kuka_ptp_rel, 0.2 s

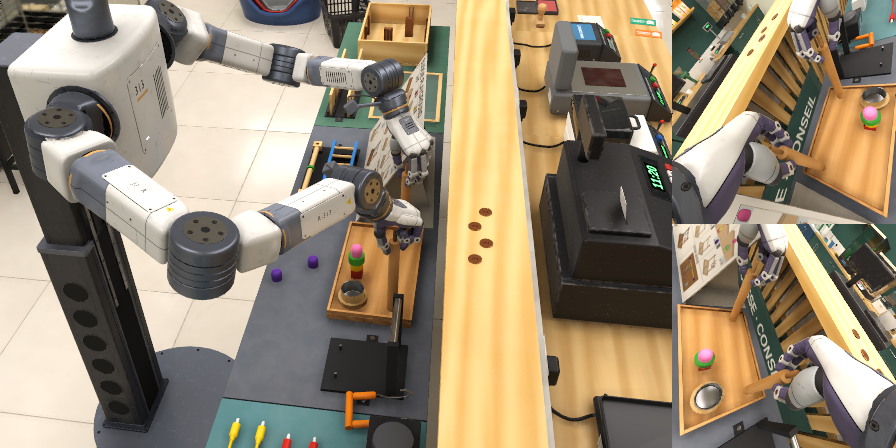R joints 82 35 -95 93 70 -46 20, 601 -65 999, 0 -1 -100, 72 70 -1, 18, tips 15 31 124, 24 64 125, 7 64 125, -10 40 65, -22 39 59. L joints 48 38 -45 93 62 -68 -7, 609 166 1001, 0 0 -100, -72 70 0, 18, tips 15 -31 124, 24 -63 125, 6 -64 125, -10 -40 65, -22 -39 60. Torso joints 794. Camera 659 -1074 1887, -13 76 -64, 99 15 -2

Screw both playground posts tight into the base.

R: PTP_REL {A1 -1.29, A2 -0.77, A3 2.51, A4 -5.41, A5 15.81, A6 -1.01, A7 -26.99}
R: GRIP(15.6)
R: SET_thumb({thumb_x 0.6, thumb_y 2.7, thumb_z -0.4})
R: SET_index({index_x -0.5, index_y -1.2, index_z -0.5})
L: PTP_REL {A1 -1.50, A2 -0.72, A3 -0.10, A4 4.33, A5 -11.89, A6 -2.85, A7 18.72}
L: GRIP(14.9)
L: SET_thumb({thumb_x 0.7, thumb_y -3.5, thumb_z -1.9})
L: SET_index({index_x -0.8, index_y 0.0, index_z -1.3})
L: SET_middle({middle_x -0.1, middle_y -1.2, middle_z -0.3})
L: SET_ring({ring_x 0.0, ring_y -0.4, ring_z -1.2})
L: SET_little({little_x 0.8, little_y -0.5, little_z -1.5})
